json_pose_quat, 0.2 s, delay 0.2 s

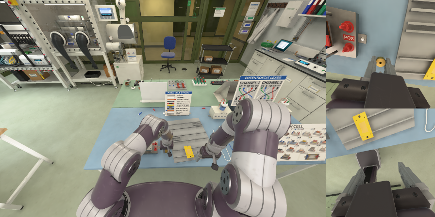R 288 -263 186, 1 0 -100, 0 -100 0, 94. L 412 -31 38, 0 1 -100, 1 -100 -1, 25. Base. Camera 25 -3 868, 72 -1 -69, -1 -100 0
{"right": {"position": [0.288, -0.263, 0.186], "rotation": [0.000, -1.000, 0.000, -0.003], "gripper": 0.094}, "left": {"position": [0.412, -0.031, 0.038], "rotation": [0.003, -1.000, -0.006, -0.001], "gripper": 0.025}, "base": [0.000, 0.000, 0.000]}

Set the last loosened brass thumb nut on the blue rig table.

{"left": {"position": [0.412, -0.031, 0.015], "rotation": [-0.001, -1.000, -0.006, 0.000], "gripper": 0.019}}
